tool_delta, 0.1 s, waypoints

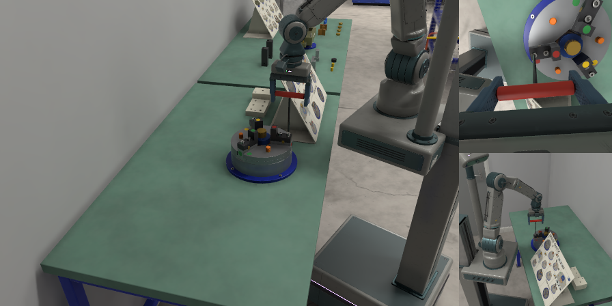R 167 588 1191, 0 100 1, -93 0 37, 95. Base. Camera 1679, -2 55 84, 100 4 0

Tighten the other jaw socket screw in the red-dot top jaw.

R501501500499500445490 B500500500
